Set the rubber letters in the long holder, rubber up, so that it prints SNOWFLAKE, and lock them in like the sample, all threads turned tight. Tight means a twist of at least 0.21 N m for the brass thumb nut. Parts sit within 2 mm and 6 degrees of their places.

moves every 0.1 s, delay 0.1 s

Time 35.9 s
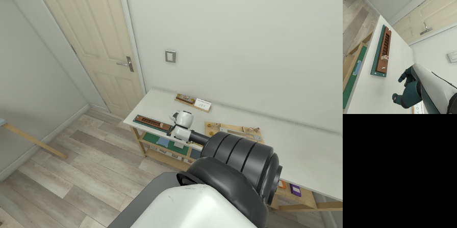C549 R517654362530593521443499583020t515522624i515572626m506544574r490540566l479539560e583614287 E454548

R557498515500559502500
R558499514500559501500
R559499513500559501500
R559500512501559501500
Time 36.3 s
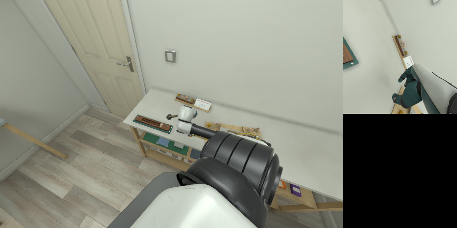C549 R539655366533594495517500599020t515522624i515572626m506544574r490540566l479539560e584609295 E454548

R560500511502560501500
R559501509502559501500
R560501507502559501500
R560503506503558501500
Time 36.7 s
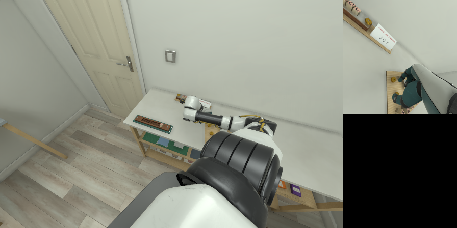C549 R561656370517595476581500558020t515522624i515572626m506544574r490540566l479539560e587595307 E454548

R557504505503556500500
R549507503502549500500
R540509500502540500500
R527511498501527500500
